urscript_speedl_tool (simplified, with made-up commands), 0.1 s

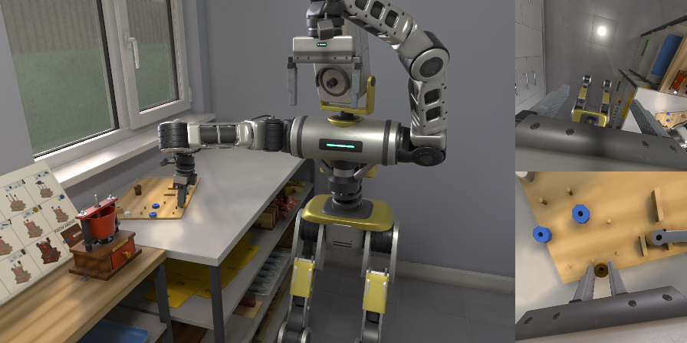R -294 592 1379, -17 98 2, 10 0 99, 24. L 125 139 808, 0 100 0, -93 0 36, 110. Base. Camera 624, -1 33 94, 100 3 0

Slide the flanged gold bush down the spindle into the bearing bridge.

right: speedl(in_tool([0.012, 0.000, -0.066, 0.00, 0.00, 0.00]), a=5)
right: rq_move(223)
left: speedl(in_tool([0.000, 0.000, 0.000, 0.00, 0.00, 0.00]), a=5)
left: rq_move(0)
set_base([0.000, 0.000, 0.00])
